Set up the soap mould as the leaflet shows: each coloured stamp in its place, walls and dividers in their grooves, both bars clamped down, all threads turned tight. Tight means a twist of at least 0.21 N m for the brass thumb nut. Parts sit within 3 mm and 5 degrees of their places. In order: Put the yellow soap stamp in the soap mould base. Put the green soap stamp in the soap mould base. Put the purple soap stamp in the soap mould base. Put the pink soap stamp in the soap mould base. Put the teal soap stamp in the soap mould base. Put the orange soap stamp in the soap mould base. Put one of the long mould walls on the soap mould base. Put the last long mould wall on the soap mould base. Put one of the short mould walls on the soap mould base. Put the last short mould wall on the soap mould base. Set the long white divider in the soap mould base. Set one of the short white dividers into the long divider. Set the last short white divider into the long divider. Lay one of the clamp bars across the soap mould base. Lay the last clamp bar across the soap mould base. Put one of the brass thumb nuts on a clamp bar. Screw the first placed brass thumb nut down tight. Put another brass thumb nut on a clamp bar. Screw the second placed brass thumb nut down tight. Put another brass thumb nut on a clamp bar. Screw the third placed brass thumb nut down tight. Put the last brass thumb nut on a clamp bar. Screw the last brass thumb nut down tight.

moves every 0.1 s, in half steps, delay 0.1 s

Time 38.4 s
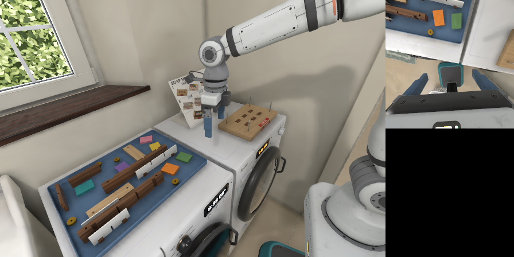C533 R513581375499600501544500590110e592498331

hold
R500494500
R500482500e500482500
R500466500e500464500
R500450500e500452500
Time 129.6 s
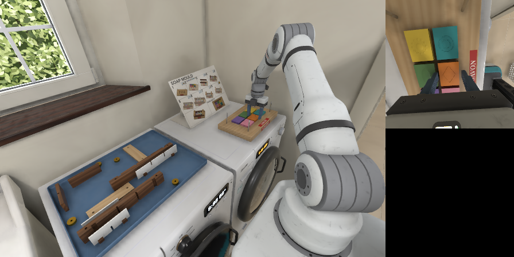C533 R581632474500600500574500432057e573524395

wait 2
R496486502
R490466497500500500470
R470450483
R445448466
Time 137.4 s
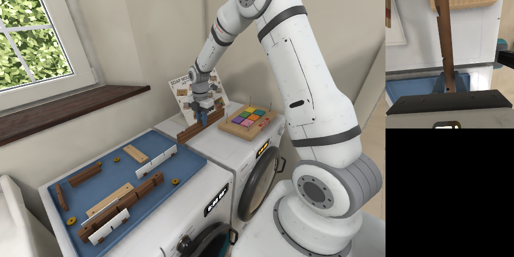C533 R506609427500600500573500432021e539493361

R608488554
R605488554
R607488553
R608488554
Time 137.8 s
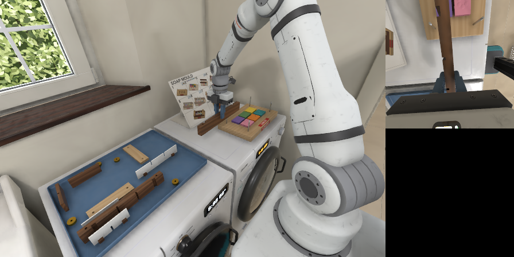C533 R528607437500600500573500432021e549493365

R608488554
R607488555
R605488554
R607488553
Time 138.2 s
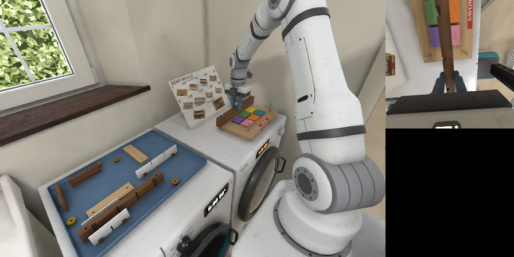C533 R550604448500600500573500432021e558496371

R608488554
R605490554
R602494552
R586506543
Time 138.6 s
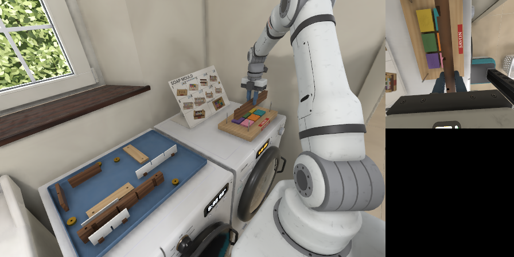C533 R572602459500600499573500432021e568501377

R566520533
R536534519
R512540507
R500528500
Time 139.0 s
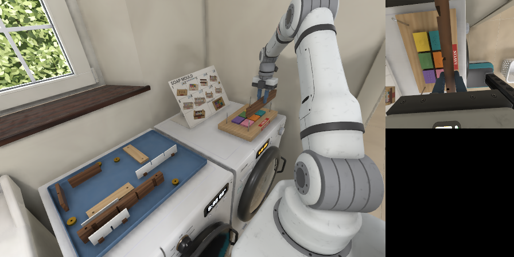C533 R586606466500600500573500432021e575507383

R498510499502500501500
hold
hold
hold
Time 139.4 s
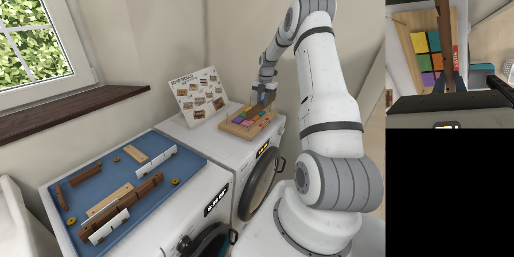C533 R586610466500600500573500432021e575509384

R500502500
R501508498
R501512498
R500512500
R500510500
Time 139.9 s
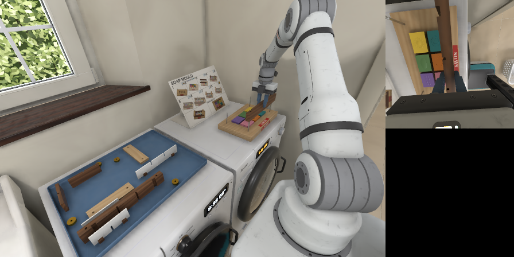C533 R586611466500600500573500432021e575509384

R500510500500498500500
hold
R500502500
hold
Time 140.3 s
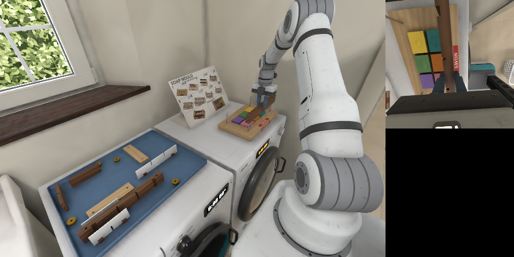C533 R586613466500600500573500432022e575510385

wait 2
R500504500
R500508500
R500512500
R500510500
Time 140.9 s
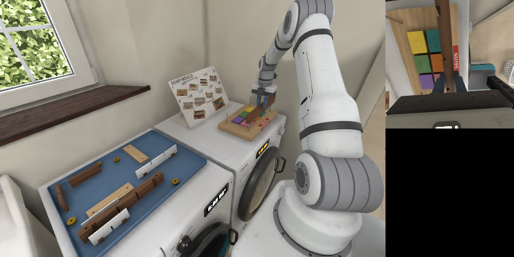C533 R586614466500600500573500432022e575510386

R500512500
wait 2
R500508497
R500504497
R501502498
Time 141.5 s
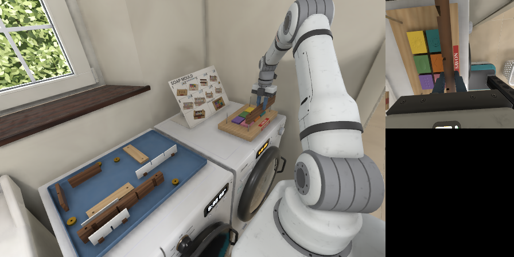C533 R586614466500600500573500432021e575511386

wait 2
R503504500
R502504501
hold
R500504503
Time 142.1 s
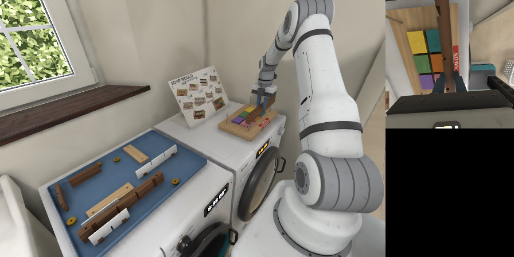C533 R586614466500600500573501432021e575510386

hold
R499504502
hold
R497506500
hold
R498506499
hold
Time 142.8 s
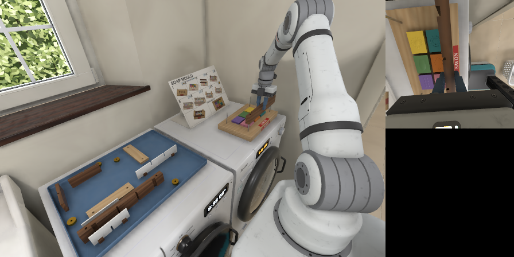C533 R586614466500600500573500432021e575511386

R500506497
hold
R501508498
hold
hold
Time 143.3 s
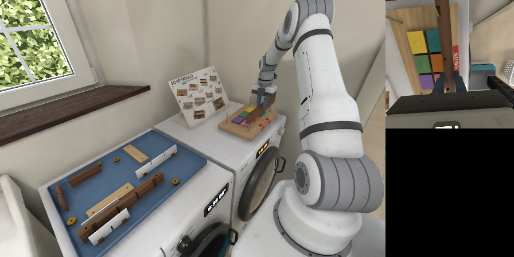C533 R586614466500600500573501432021e575510385

R500508500
hold
R500510500
hold
R500512500
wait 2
R498508499
R498504499500502500500
R498502499
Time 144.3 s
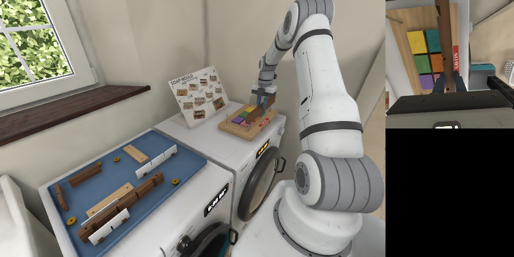C533 R586614466500600500573500432021e575511386

R500502500
hold
R503500503
hold
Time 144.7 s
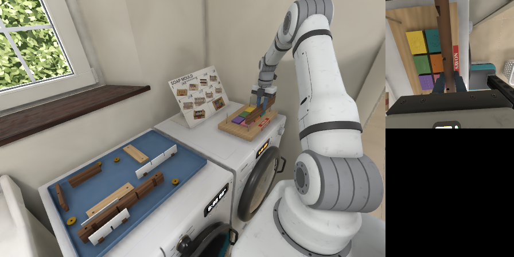C533 R586615466500600500573500432021e575511386

R502498501500498500500
hold
hold
R500500500501498498500
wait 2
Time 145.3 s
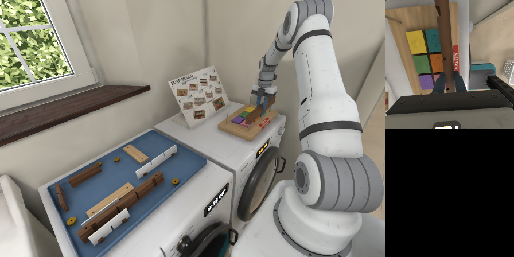C533 R586615466500600500573500432021e575511386

R498498499
hold
R498500499500500500500
hold
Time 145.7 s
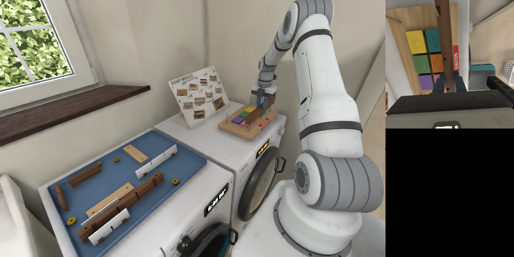C533 R586615466500600500574500432021e575511386

R500500500500502500500
hold
R502498501
R502500501
hold
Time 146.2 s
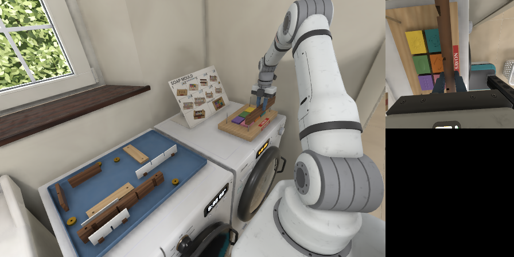C533 R586615466500600500573500432021e575511386

hold
R500500500
hold
R500502500
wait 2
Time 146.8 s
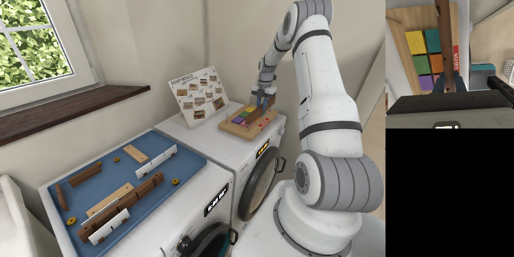C533 R586616466500600500573500432021e575511386

hold
R500506500
R500516500
R500522500
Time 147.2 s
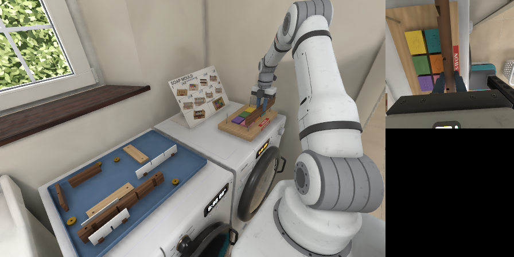C533 R586617466500600500573500432021e575511386

R500522500
R500522500
R500522500
R500522500
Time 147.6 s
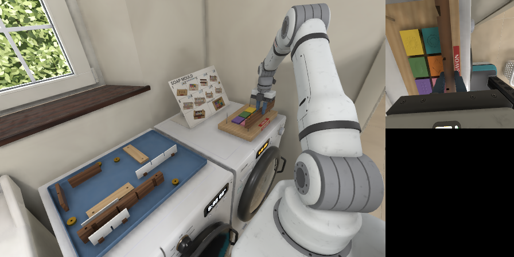C533 R586622466500600500573500432021e575513388

R500522500
R500522500
R500520500
R500516500
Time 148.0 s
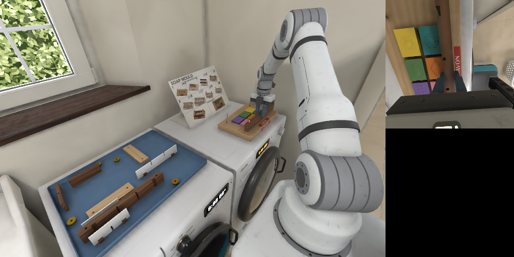C533 R586627466500600500573500432021e576516390

R500512500
R500508500
hold
hold
R500502500500500500510
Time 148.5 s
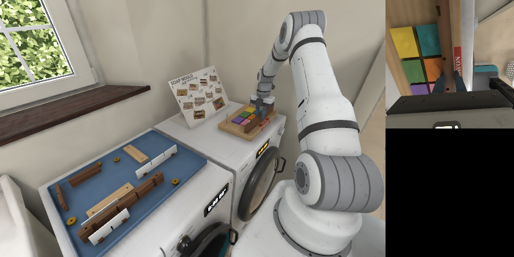C533 R586629466500600500573500432022e576517390

R500502500500500500508
hold
hold
hold
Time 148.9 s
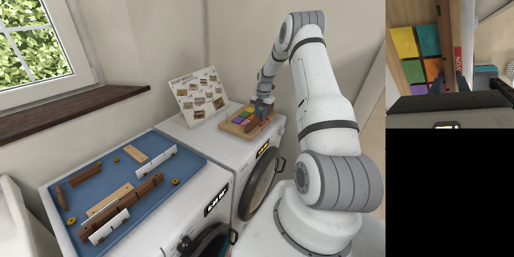C533 R586629466500600500573500432029e576517391

hold
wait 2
R500478500
R497456497
R483434486
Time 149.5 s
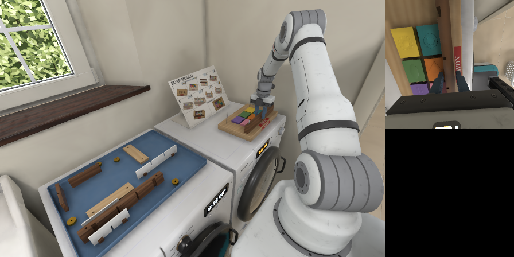C533 R586627466500600500573500432029e576516390

R463430470
R436446451
R418472433
R407492425
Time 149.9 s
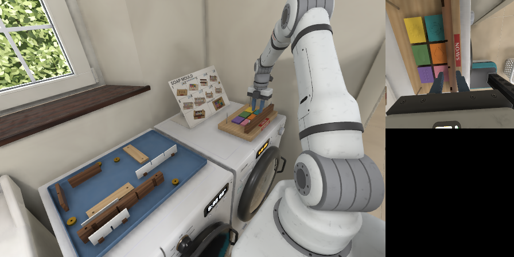C533 R577615459500600500573500432029e572507383

R405498423
R405500423
R405500423
R405500423
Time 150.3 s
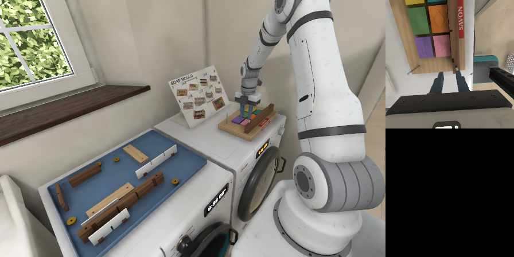C533 R558615444500600501573500432029e562498373

R405502423
R405502423
R405500423
R404500425500498500500
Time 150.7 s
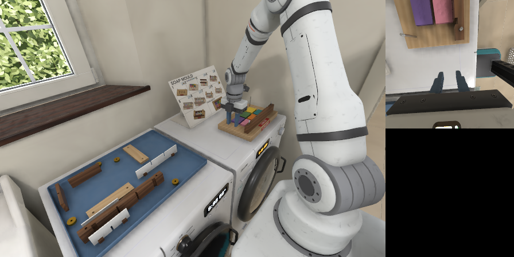C533 R538615428500600501573500432029e554492364

R405500423
R404500425
R407500425
R405500426
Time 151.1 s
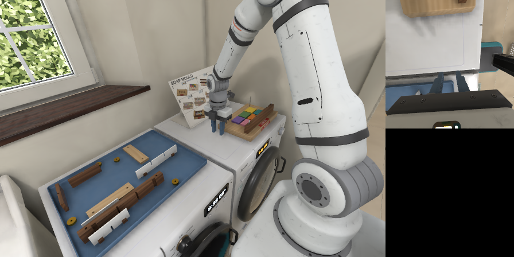C533 R518615413501600501574500432029e545488356

R404502425
R404502425
R405502423
R405500423
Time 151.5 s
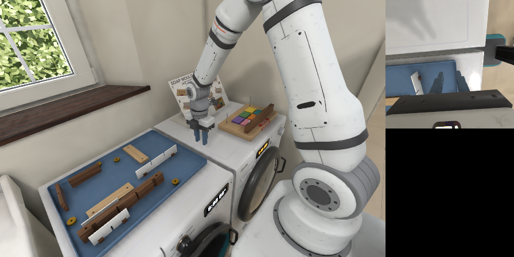C533 R499616398500600501574500432029e536487349

R404500425
R403500426
R404502428
R404502425
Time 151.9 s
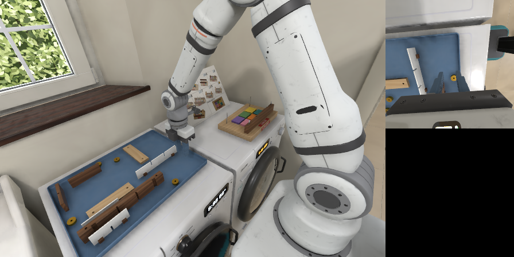C533 R479616383500600501574500432029e528488342

R404502425
R403500426
R403502426
R403502426
